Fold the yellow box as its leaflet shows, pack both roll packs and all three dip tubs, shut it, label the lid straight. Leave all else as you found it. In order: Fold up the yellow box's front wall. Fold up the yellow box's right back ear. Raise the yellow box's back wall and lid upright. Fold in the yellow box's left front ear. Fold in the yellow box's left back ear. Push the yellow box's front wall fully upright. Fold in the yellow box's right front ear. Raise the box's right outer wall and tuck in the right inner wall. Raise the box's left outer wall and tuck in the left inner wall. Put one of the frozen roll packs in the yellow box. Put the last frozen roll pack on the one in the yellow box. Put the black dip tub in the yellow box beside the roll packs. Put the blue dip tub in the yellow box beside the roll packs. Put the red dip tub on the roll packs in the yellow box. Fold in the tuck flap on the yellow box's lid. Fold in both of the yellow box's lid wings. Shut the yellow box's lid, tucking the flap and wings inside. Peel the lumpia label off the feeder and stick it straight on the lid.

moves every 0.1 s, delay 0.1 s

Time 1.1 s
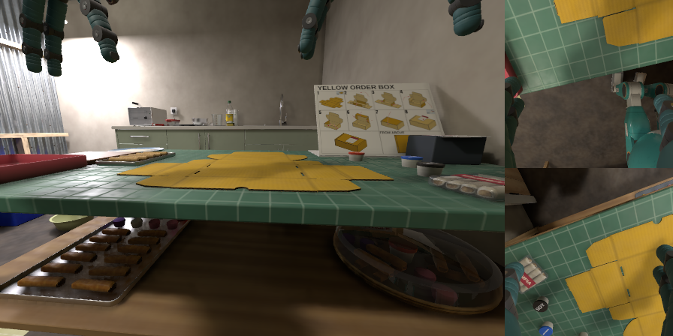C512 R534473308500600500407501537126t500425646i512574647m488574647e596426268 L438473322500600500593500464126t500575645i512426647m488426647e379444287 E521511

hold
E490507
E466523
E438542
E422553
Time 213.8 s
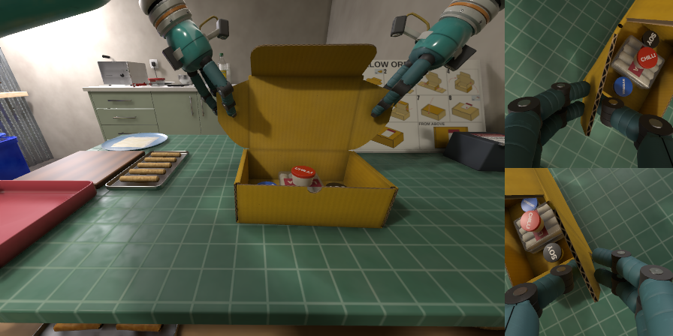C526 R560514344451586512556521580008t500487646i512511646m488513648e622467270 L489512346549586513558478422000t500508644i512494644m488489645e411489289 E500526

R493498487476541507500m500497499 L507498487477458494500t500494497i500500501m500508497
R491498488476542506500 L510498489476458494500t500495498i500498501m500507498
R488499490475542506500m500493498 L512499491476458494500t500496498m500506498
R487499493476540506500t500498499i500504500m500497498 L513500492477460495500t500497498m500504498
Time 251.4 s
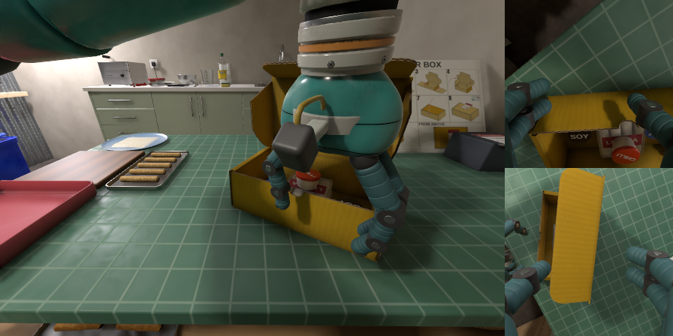C526 R535479328478595522536487592071t500454646i512542646m488543647e608456283 L521536295510599512421500562076t500547645i512454646m488454647e441490295 E500526

Rt500505500i500495500m500495500 L507515511500499500500
Rt500507500 L508508511500497500500
Rt500506499i500493499m500491499 L509504510500495500500
Rt500502500i500499500m500499500 L510501510500492500500
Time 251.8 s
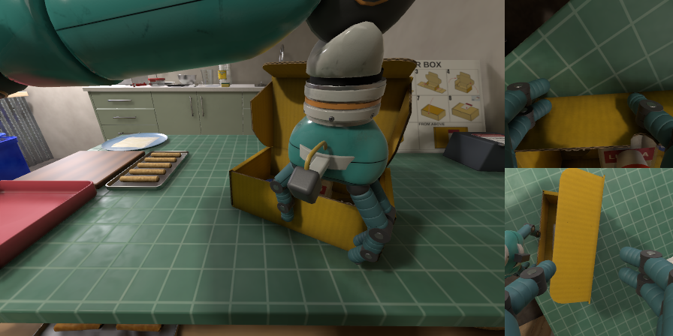C526 R535479328478595522536487592059t500461646i512537646m488537647e608456283 L524542300509599512419500559076t500547645i512454646m488454647e444491294 E500526

Rt500507499i500495500m500495500 L510500510500490500500
Rt500501500i500502501m500503500 L510500510501489500500
L510500510501488500500
Rt500498500 L510500511500488500500
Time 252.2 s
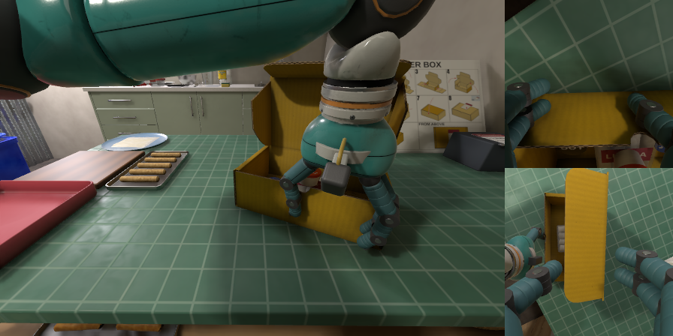C526 R535479328478595522536487592052t500465645i512534647m488534647e608456283 L528543304507599514411500546076t500547645i512454646m488453647e450491294 E500526

Ri500501500 L510500511500488500500
Rt500499500 L509500512501488500500m500501500
L508500512501488500500
L508500512500488500500
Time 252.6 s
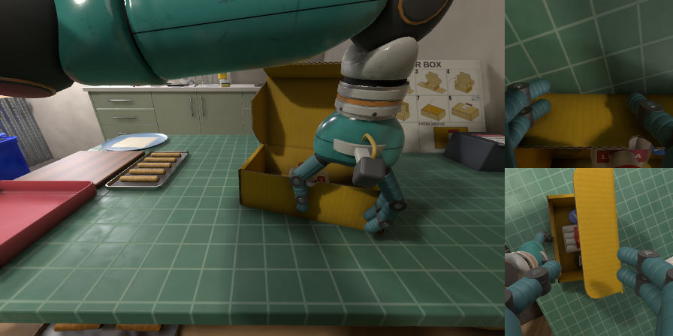C526 R535479328478595522536487592055t500463645i512536647m488536646e608456283 L532543310504599515404500529076t500547645i512454646m488453647e456491293 E500526

L506499509500490500500
L503496500500493500500
L499491491500495499500t500496500i500504500m500505500
L492483489500491495500t500490500i500505500m500510500
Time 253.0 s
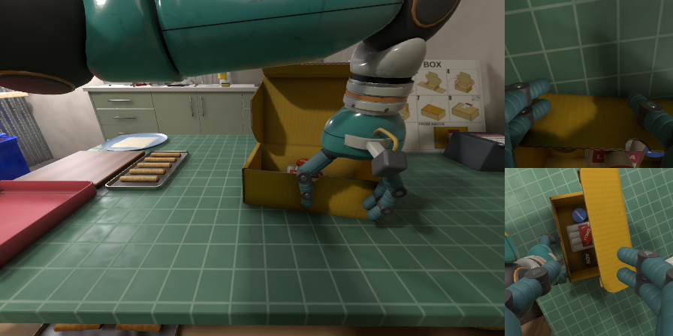C526 R535479328478595522536487592055t500463645i512536647m488536646e608456283 L534541311502599515401500516076t500547645i512454646m488454647e459490293 E500526

R499500501499499501500 L484476493500486492500i500505500m500505500
R498501503499498500500 L477472497499481490500t500495500i500505500m500505500
R497501506499497500500 L473470500497478488500t500497500i500505500m500503500
R496501508498496500500 L469473503495476487500t500500501i500501500m500501500
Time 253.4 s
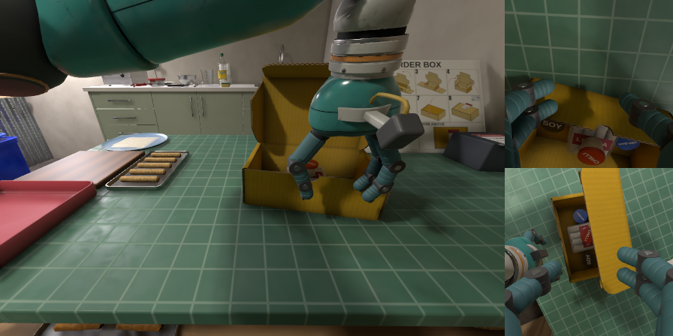C526 R535479329477595521534488593055t500463645i512536647m488536646e607456284 L527530309512598516401513492061t500539645i512460646m488461647e445492294 E500526

R495502511498495499500 L466478505493474487500t500494500i500503500m500504500
R494502512498494499500 L463484507490473486500t500499500m500502500
R494502512498493500500 L461489509488473485500t500495499i500505500m500504500e453514488
R495502512498493500500 L459491509487473485500t500502500i500502500m500501500
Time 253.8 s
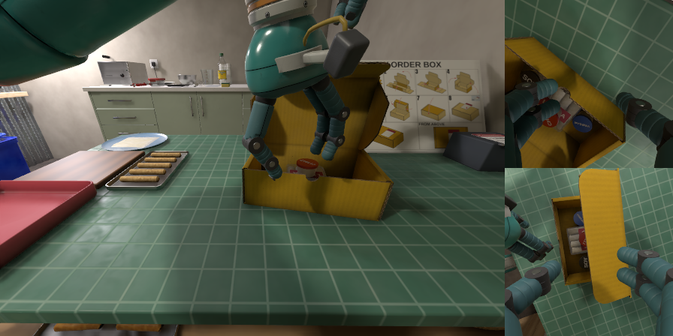C526 R533479333476596515526491596055t500463645i512536647m488536646e602457287 L512521311528595511418530452055t500535646i512463646m488464647e425497290 E500526

R495502512498494499500 L459490509487473486500
R494502512498494499500 L459490510487472486500m500499500
R494502512498494499500 L462492511487473485500
R494502512497494499500 L469495517485476484500
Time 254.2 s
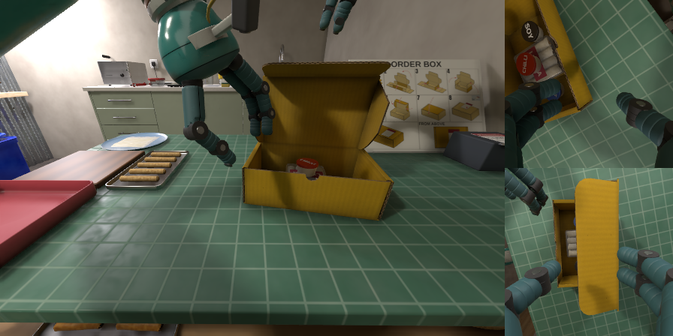C526 R530480338475596509516494599055t500463645i512536647m488536646e596457291 L494516315546589509453532418055t500537646i512465646m488465647e407504280 E500526

R495502512497494500500 L477498524484479483500
R495503512498494500500 L486502529484484483500
R495503512499494499500 L493504531485488484500
R496502510499495499500 L496504528488490487500
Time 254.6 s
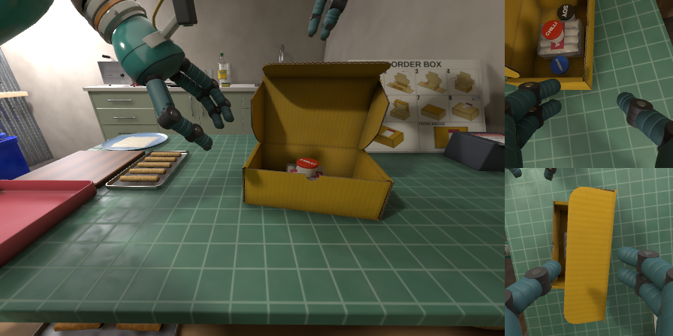C526 R528481344475597503507498600055t500463645i512536647m488536646e589456294 L485515326565575504486517402055t500537646i512465646m488464647e404509275 E500526

R497501507499497500500 L497503521491492490500
R498501503499498500500 L499501511495496494500
hold
L501500500
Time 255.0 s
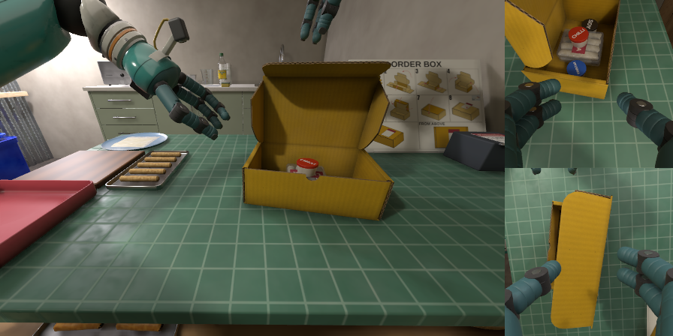C526 R527482346476597500502500600055t500463645i512536647m488536646e586456295 L484516334575567502497506400055t500537646i512465646m488464647e405510275 E500526

hold
hold
hold
R501501500500502500500 L506500506500503500500
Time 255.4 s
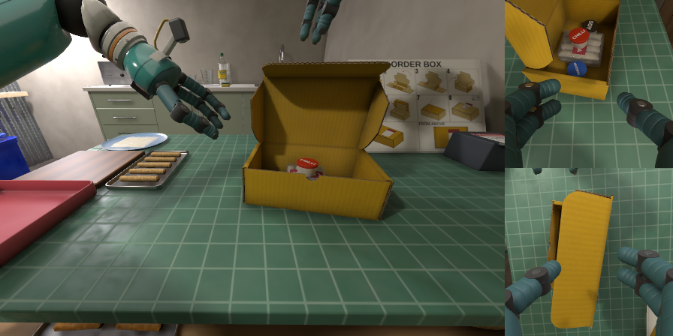C526 R527482346476597500502500600055t500463645i512536647m488536646e586456295 L484516334574567502497507400055t500537646i512465646m488464647e405510275 E500526

R503503501500503500500 L511500512500507500500
R505505501500503500500 L516500517500511500500
R506506501500504500500 L518500519500512500500
R506506501500505500500 L516500513500508500500
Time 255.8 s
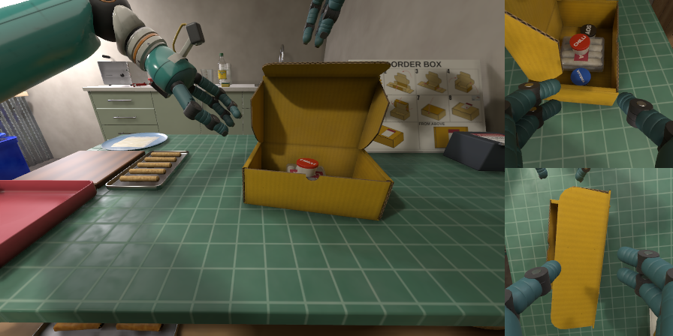C526 R528484346476597502507500600055t500463645i512536647m488536646e588457294 L491516340574567491482507402055t500537646i512465646m488464647e415505283 E500526

R506507501500505500500 L512500506500504500500
R505507501500505500500 L509500501
R506507501500504500500e507501497 L508499499
R507506501500504500500 L507500499
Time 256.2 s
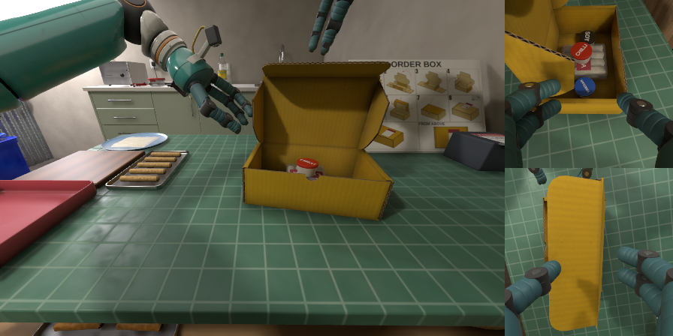C526 R531487347476597503514500599055t500463645i512536647m488536646e591458293 L495516341574567488479506403055t500537646i512465646m488464647e419503286 E500526

R506506501500505500500 L507500499i500499500
R504506501500504500500 L506501498
R503504500500502500500 L504500499
R502502500 L502500499
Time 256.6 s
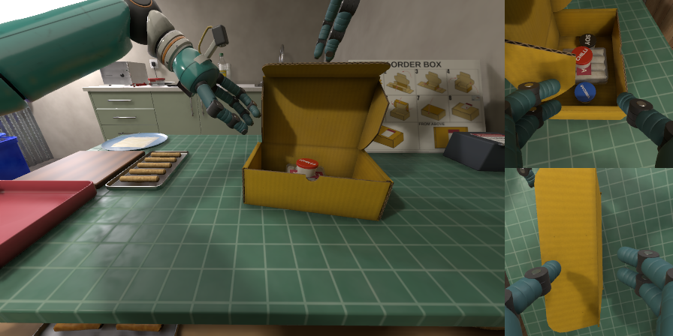C526 R533489347477597505520500598055t500463645i512536647m488536646e593459292 L498516341574567489479506402055t500537646i512464646m488464647e420504286 E500526

R501500500500501500500
hold
hold
R500503500
